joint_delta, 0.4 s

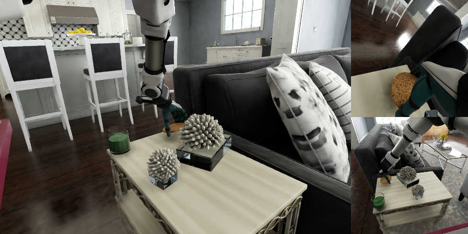R joints -14 68 30 88 -120 31 95, 888 288 43, 10 -14 -99, 85 52 1, 94, tips 18 -6 125, 24 106 124, 2 99 125, -15 126 112. Camera 439 -381 373, 53 78 -33, 81 -58 -5

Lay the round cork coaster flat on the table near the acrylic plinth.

R497538501480459513526485t501510502i500495502m500497500r500500500
